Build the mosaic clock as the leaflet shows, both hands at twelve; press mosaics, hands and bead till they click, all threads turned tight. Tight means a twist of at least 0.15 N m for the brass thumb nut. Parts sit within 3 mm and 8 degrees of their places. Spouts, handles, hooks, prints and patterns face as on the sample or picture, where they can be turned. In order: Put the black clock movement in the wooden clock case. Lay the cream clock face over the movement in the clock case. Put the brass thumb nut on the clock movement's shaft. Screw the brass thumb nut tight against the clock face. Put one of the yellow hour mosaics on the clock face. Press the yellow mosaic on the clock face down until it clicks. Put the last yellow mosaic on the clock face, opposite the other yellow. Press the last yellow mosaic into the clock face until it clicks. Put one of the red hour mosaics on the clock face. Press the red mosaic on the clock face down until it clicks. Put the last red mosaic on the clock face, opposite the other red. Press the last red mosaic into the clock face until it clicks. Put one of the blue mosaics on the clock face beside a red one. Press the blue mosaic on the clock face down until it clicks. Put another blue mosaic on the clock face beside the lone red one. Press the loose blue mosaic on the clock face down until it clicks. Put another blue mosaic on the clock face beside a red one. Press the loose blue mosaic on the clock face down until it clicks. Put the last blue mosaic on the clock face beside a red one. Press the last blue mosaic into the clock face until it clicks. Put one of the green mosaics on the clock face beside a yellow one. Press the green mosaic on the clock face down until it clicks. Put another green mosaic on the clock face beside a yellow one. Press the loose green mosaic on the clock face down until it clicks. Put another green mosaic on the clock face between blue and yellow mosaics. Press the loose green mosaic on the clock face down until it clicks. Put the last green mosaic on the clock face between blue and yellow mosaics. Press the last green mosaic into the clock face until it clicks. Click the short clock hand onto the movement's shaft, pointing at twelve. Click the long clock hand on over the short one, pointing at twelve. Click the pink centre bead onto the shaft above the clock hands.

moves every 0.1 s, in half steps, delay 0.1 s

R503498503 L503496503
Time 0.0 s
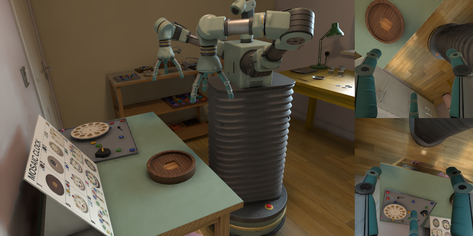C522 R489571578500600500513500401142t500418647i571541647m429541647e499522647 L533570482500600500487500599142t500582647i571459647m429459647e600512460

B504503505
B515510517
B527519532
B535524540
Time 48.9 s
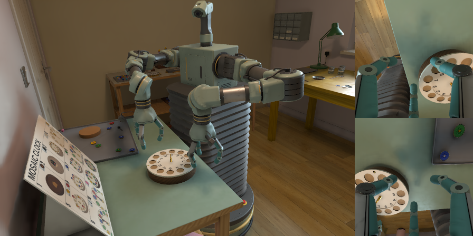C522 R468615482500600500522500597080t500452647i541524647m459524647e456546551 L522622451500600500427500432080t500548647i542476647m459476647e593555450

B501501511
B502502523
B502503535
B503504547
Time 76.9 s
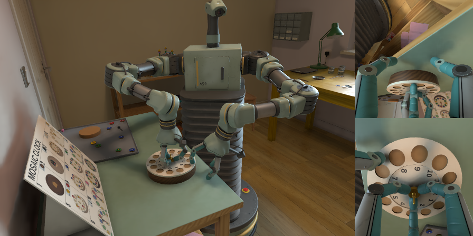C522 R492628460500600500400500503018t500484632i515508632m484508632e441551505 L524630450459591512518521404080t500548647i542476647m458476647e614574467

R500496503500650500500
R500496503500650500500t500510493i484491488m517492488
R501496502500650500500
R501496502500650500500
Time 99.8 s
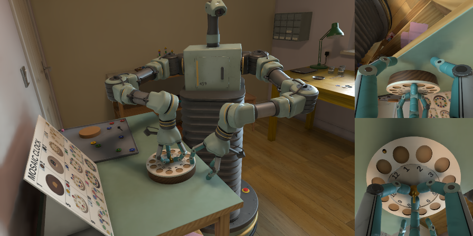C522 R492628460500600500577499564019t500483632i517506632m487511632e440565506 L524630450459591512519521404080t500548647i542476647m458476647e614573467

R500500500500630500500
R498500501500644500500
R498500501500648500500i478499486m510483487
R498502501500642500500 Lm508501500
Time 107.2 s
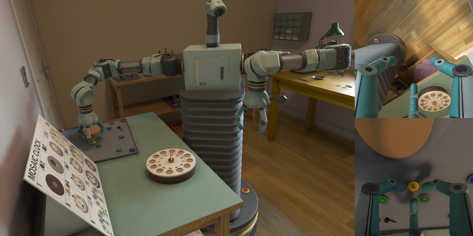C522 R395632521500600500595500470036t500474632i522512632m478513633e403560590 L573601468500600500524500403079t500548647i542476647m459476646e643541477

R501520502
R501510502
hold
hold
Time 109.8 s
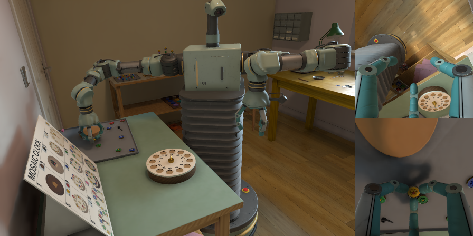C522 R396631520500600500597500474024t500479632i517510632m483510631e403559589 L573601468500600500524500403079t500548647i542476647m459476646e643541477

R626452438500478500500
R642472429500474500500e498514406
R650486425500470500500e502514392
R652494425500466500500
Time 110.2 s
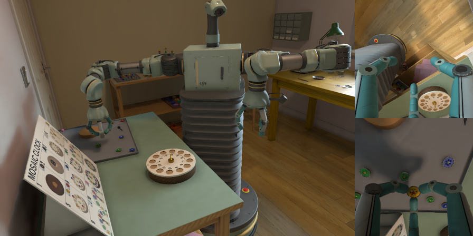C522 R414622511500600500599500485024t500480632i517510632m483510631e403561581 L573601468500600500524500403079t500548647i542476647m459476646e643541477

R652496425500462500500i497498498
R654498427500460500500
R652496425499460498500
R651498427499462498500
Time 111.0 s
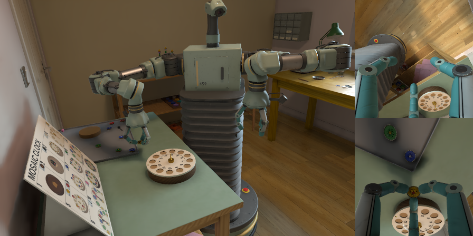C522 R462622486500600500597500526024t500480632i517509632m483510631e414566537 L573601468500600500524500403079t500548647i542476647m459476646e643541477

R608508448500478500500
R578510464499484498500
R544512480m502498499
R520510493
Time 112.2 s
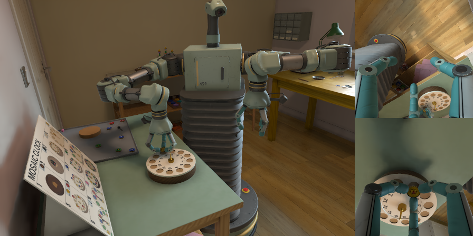C522 R484625476500600500591500541024t500480632i518509632m483509632e427569518 L573601468500600500524500403079t500548647i542476647m459476646e643541477

hold
hold
hold
R500498503
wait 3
R498498501
Ri497498498
hold
R500498503
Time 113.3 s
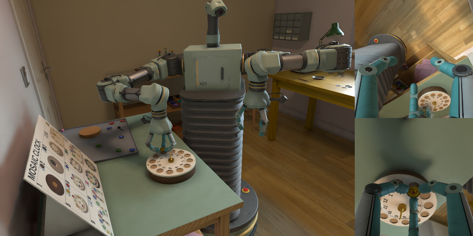C522 R483625476500600500591500541024t500480632i517509632m483509632e427569518 L573601468500600500524500403079t500548647i542476647m459476646e643541477

hold
hold
R501502502500498500500
R501506502
R503510503
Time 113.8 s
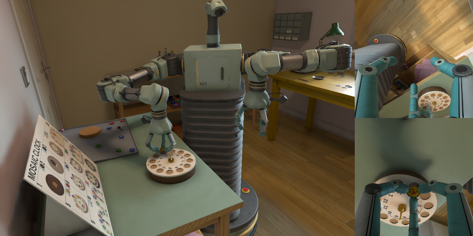C522 R483625476500600500591500541024t500480632i517509632m483509632e427569518 L573601468500600500524500403079t500548647i542476647m459476646e643541477

R503514503500498500500
R500512503
R500510503t500501499i498499499
Ri499500500m501500500
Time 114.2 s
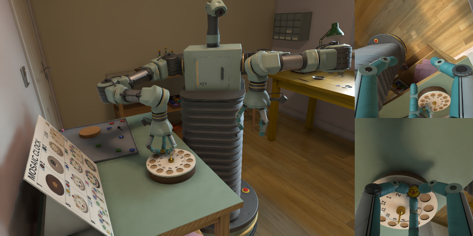C522 R484627476500600500591499542024t500480632i517509632m483509632e427570518 L573601468500600500524500403079t500548647i542476647m459476646e643541477

Rt500499500i501500500m499500500
Rt500498500i502501500m498501500
Rt500498500
hold
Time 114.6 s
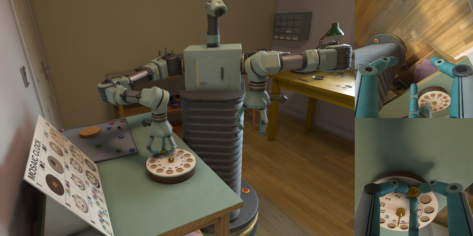C522 R484628476500600500591499542026t500478632i518510632m482510632e427571518 L573601468500600500524500403079t500548647i542476647m459476646e643541477

Ri501501500m499501500
hold
R501498502t500499501
hold
Ri501501501m499501501
hold
Ri500501500
R500494503
R500488503
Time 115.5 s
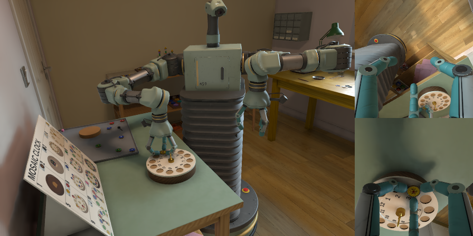C522 R484628476500600500591499542031t500476633i520511633m480511633e427571518 L573601468500600500524500403079t500548647i542476647m459476646e643541477

R498486501t500505500i496498500m505498500
R500488500
Rt500505500i496497500m505497500
Rt500504500i496497500m505497500
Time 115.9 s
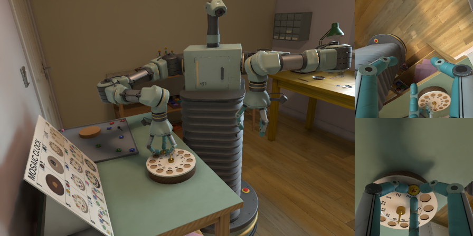C522 R484627476500600500591499542025t500480633i518510633m483510633e427570518 L573601468500600500524500403079t500548647i542476647m459476646e643541477

Rt500503500i496498500
Rt500499500i499500500m501499499
Rt500507495i490494493m510494492
Rt500502500i499499500m501500500
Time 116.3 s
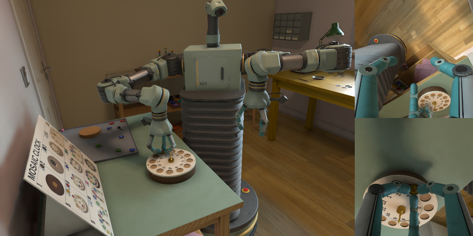C522 R484627476500600501591499542016t500483633i514508633m487508633e427570518 L573601468500600500524500403079t500548647i542476647m459476646e643541477

Rt500504498i495497497m505497497
Rt500499502i503502503m496502503
R500498503m497502502
R500502503
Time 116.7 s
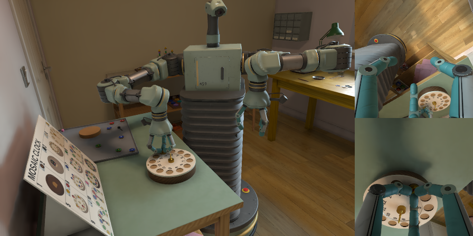C522 R484627476500600500591499542007t500487631i509505630m491505630e427570518 L573601468500600500524500403079t500548647i542476647m459476646e643541477

R500508503t500499501i502501501
R500516503
R500518503
R500520503m499500501
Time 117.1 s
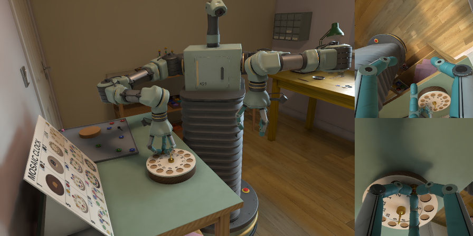C522 R484627476500600500591500542012t500486632i512507632m488507632e427570518 L573601468500600500524500403079t500548647i542476647m459476646e643541477

R500520503
Rm499500501
R500516503t500498502i501501502
R500512503t500496502i503502502m497501502
R500502503t500495502i504503502m495502502
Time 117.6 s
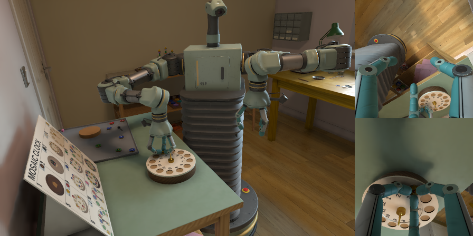C522 R484628476500600500591500542012t500486630i512507630m488507631e427571518 L573601468500600500524500403079t500548647i542476647m459476646e643541477

R500488503t500494502i505503502m495503502
R500480503t500494503i506504503m494503503
R501476504t500496502i505503503m496502502
R501478504t500499501i502501501
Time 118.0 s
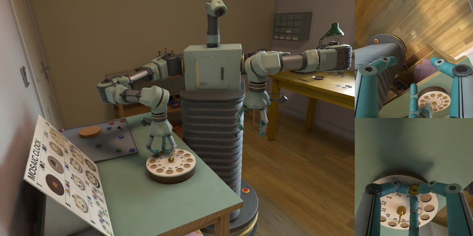C522 R484627476500600501591499542024t500480633i517510632m483510633e427570518 L573601467500600500524500403079t500548647i542476647m459476646e643541477

Rm500500499
Rt500501499i499499499m501500499
hold
hold
hold
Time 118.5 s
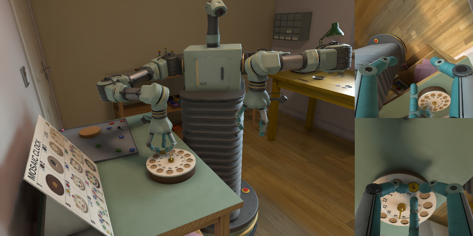C522 R484625476500600500591499542024t500480632i517510632m483510632e427568518 L573601468500600500524500403079t500548647i542476647m459476646e643541477

R495496504
R488494508
R468492518
R444494527500502500500
R411494541500506500500
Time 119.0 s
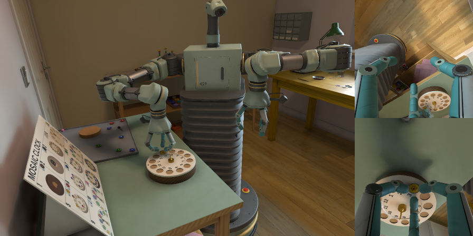C522 R482624477500600500591499542024t500480632i517510632m483510632e426568519 L573601468500600500524500403079t500548647i542476647m459476646e643541477

R384496553500510500500t500495500i504503500m496502500
R364496563500516500500t500494500i505503500m495502500
R354498570500522500500
R349498571500528500500
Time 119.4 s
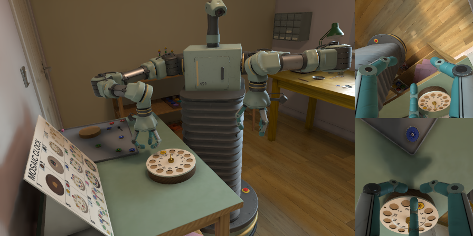C522 R465624484501600500593499538031t500476632i520512632m480512632e416567534 L573601468500600500524500403079t500548647i542476647m459476646e643541477

R346498570500534500500m499501500
R346496570501538502500
R346498570501542502500
R348496569500546503500
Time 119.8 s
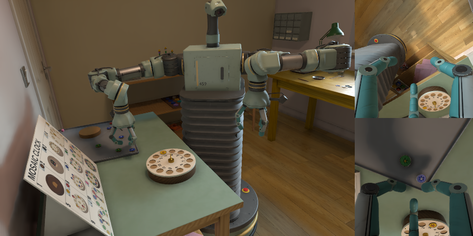C522 R440624495501600500598499521036t500474632i522513632m478513632e406565556 L573601468500600500524500403079t500548647i542476647m459476646e643541477

R346496570498548501500
R346496570498550501500
R348498572500552500500
R348498569501552502500
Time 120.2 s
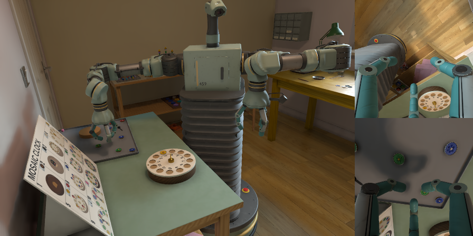C522 R415624506501600500600499495036t500474632i522513632m478513632e403562575 L573601468500600500524500403079t500548647i542476647m459476646e643541477

R349498571501550502500
R348496569501548502500
R349496571501546502500
R348496572500544503500
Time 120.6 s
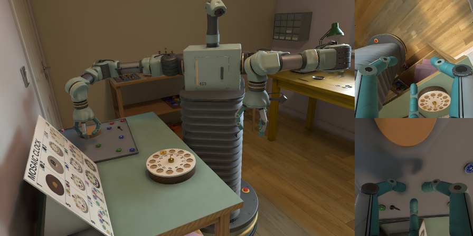C522 R390624517501600500594499467036t500474632i522513632m478513632e403560586 L573601468500600500524500403079t500548647i542476647m459476646e643541477

R349498571500540503500
R354502570498536501500
R364508563500530500500
R389520552501524502500
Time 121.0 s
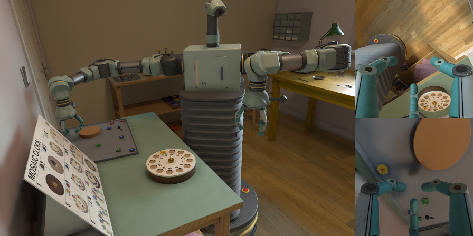C522 R365624528501600500584499446036t500474632i522513632m478513632e403559587 L573601468500600500524500403079t500548647i542476647m459476646e643541477

R419530539500518503500e496514450
R454532524e498512464
R478524511500506503500e499508474
Re501504486
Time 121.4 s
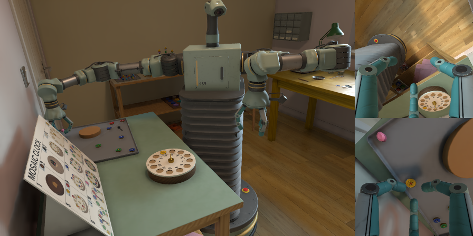C522 R349629535501600500577499436036t500474632i522513632m478513632e403562581 L573601468500600500524500403079t500548647i542476647m459476646e643541477

hold
hold
hold
hold
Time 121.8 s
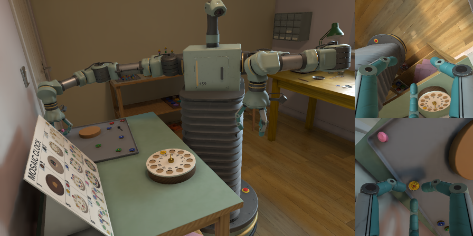C522 R348631535500600500576500435036t500474632i522513632m478513632e403562579 L573601468500600500524500403079t500548647i542476647m459476646e643541477

hold
hold
R504496502
R506496500
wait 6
R503502503
R503508503
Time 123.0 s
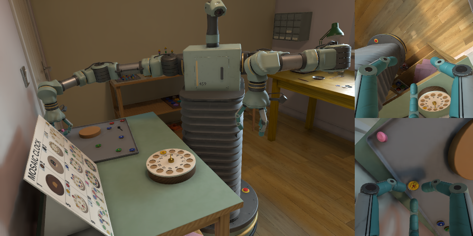C522 R349631535500600500576500435036t500474632i522513632m478513632e403562580 L573601468500600500524500403079t500548647i542476647m459476646e643541477

R501520502
R501528502
R501528502
R503520500
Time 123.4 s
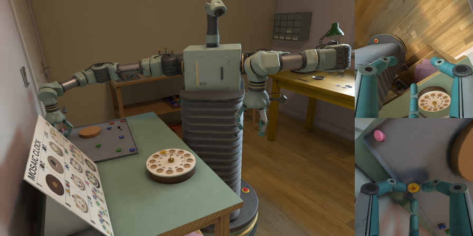C522 R349634535500600500576500435036t500474632i522513632m478513632e403563579 L573601468500600500524500403079t500548647i542476647m459476646e643541477

R504510502
Rt500500501
R503504500
Rt500504501i497498500m503498500
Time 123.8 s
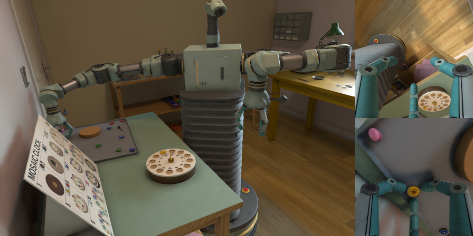C522 R349636536500600500576500435036t500474632i522513632m478513632e403564579 L573601468500600500524500403079t500548647i542476647m459476646e643541477

Rt500505501i496498500m504497500
Ri496498500
Rt500504500i496498500m504498500
Rt500504500i496498500m504498500
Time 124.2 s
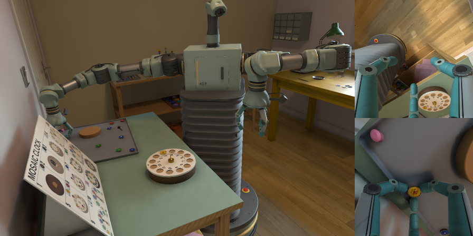C522 R348636536499600501576501435029t500477633i519511632m481511632e403564579 L573601468500600500524500403079t500548647i542476647m459476646e643541477

Rt500504500i496498500m504498500
Rt500505500i501500500m500501500
Rt500500499i498500499m502500499
Rt500501498i495498497m505498497
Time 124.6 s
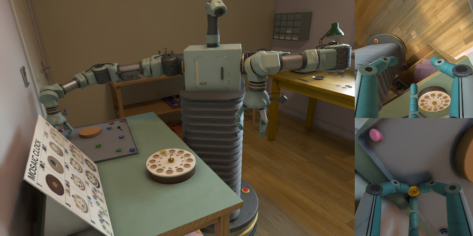C522 R348636536499600500576501435024t500481633i517509633m483509633e403564578 L573601468500600500524500403079t500548647i542476647m459476646e643541477

hold
hold
R503502500
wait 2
R503496500
R503486500
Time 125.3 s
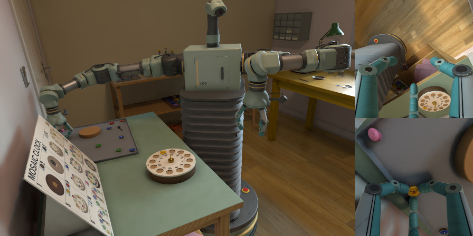C522 R349636535500600500576500435023t500480631i517509632m483509632e403564578 L573601468500600500524500403079t500548647i542476647m459476646e643541477

R503462500
R507434499i496499499m504499499
R526402488500498500500
R551388474500496500500t500501500i497500499m502500499
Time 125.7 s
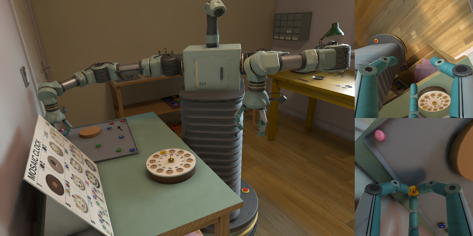C522 R349630535500600500576500435022t500480632i516508632m484508632e403562579 L573601468500600500524500403079t500548647i542476647m459476646e643541477

R587406451500494500500
R616436433500490500500m503499499
R639468419500486500500i497499498m503499498
R648486414500482500500m504498498
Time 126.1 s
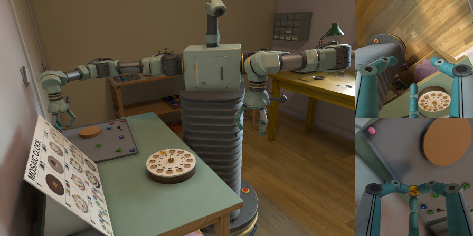C522 R362617527500600500579500438022t500480632i516509632m483508632e403558585 L573601468500600500524500403079t500548647i542476647m459476646e643541477

R652494412500478500500
R652498412499476498500t500501499
R652498412500472497500
R651498411500470497500m503499498
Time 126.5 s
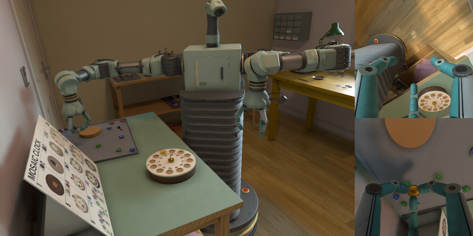C522 R386616512499600500586501448022t500480632i516509632m484508632e403559582 L573601468500600500524500403079t500548647i542476647m459476646e643541477

R651496411499468498500t500501500i498499499m502499499
R649496412500468500500e508504406
R650496414500466500500
R650496414500466500500
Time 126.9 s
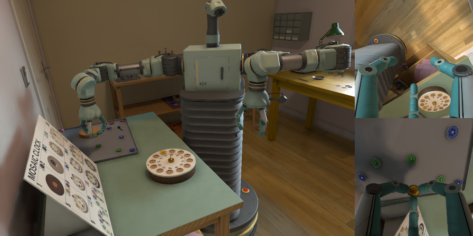C522 R410616498500600500593500464022t500480632i516508632m483508632e403560570 L573601468500600500524500403079t500548647i542476647m459476646e643541477

R649496412499464498500
R651496411499464498500
R651496411499464498500
R651496411500464500500
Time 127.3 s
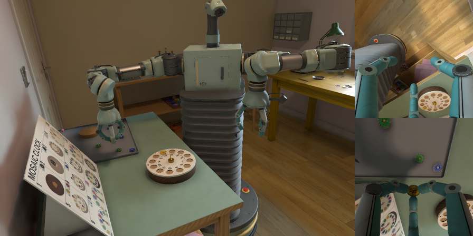C522 R434616483500600500599500484022t500480632i516508632m483508632e407561551 L573601468500600500524500403079t500548647i542476647m459476646e643541477

R649498412500466500500
R649498412500468500500
R650498414500470500500
R650496414499472498500
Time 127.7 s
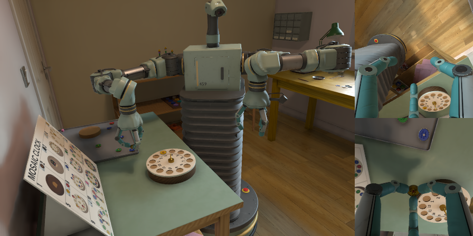C522 R458616468500600501600500503022t500480632i516508632m483508632e418562529 L573601468500600500524500403079t500548647i542476647m459476646e643541477

R649496412499474498500
R648498414499476498500
R645504416499478498500
R634514423498482501500
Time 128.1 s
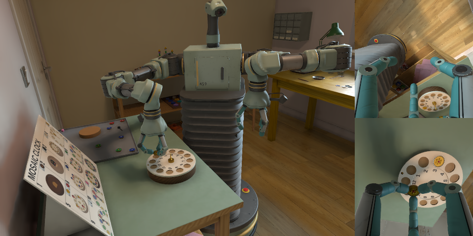C522 R483616454500600501598500517022t500480632i516508632m483508632e435562510 L573601468500600500524500403079t500548647i542476647m459476646e643541477

R606532439498486501500
R572546458t500501499m503499498
R538546480499496498500i497498498m503498498
R515534492
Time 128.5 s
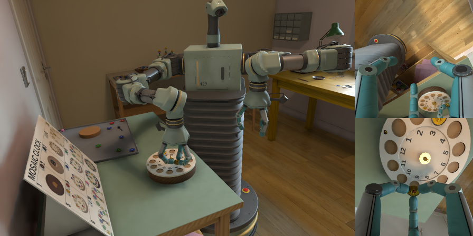C522 R500621444499600501597500525022t500480632i516508632m484508632e453563498 L574601467500600500524500403079t500548647i542476647m459476646e643541477

Ri498499499m502499499
hold
hold
hold
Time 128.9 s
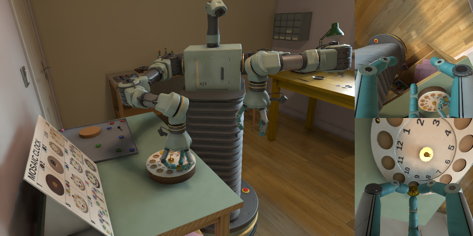C522 R501625443500600501597500525022t500480632i516508632m484508632e455566497 L573601468500600500524500403079t500548647i542476647m459476646e643541477

hold
R498498504
R495498504
hold
R495498504
hold
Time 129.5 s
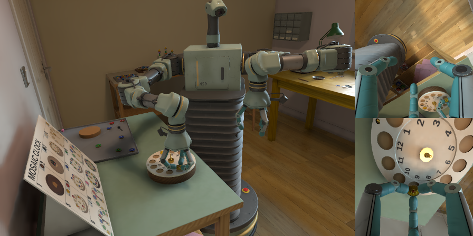C522 R500625443500600500597500525022t500480632i516508632m484508632e455566497 L574601468500600500524500403079t500548647i542476647m459476646e643541477

hold
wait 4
R500500503500504500500
R501504504500510500500
R503510503500512500500
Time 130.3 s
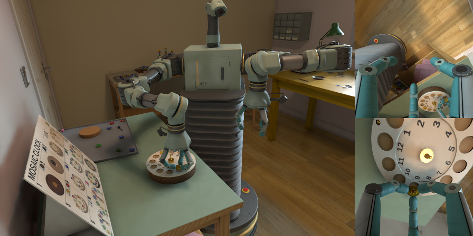C522 R500625443500600500597500524022t500480632i516508632m484508632e455567497 L574601468500600500524500403079t500548647i542476647m459476646e643541477

R503514503
R503512503
R500510503i499499499m501499499
Rt500501500i499500500m501500500
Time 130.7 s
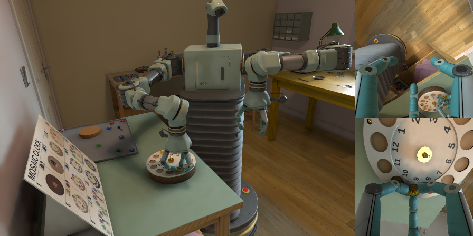C522 R501627443500600501598500520022t500480632i516508632m484508632e455568497 L574601468500600500524500403079t500548647i542476647m459476646e643541477

Rt500499500i501500500m499500500
Rt500497500i502501500m498501500
Rt500496500i503502500m497502500
Ri503502500m497502500
